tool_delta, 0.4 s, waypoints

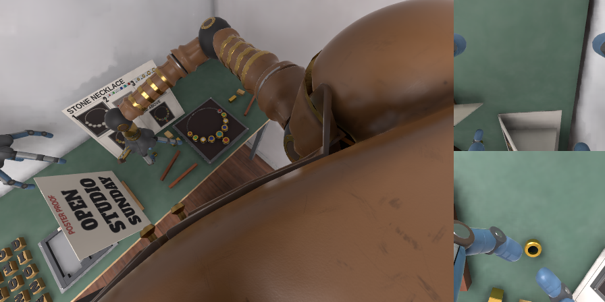R -365 770 324, 0 100 -1, -34 1 94, 30, tips 0 -25 163, 143 0 160, 0 25 163, -144 0 159. L -756 644 239, 15 98 14, -99 14 10, 190, tips 0 105 179, 105 0 179, 0 -105 179, -105 0 179. Base. Camera 811, 0 92 40, 100 0 0

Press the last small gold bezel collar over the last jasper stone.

R500508502499500505501t500500500i505500496m500500500r498500498 L500500500500500500499t500500500i500500501m500500501r500500501 B500500500
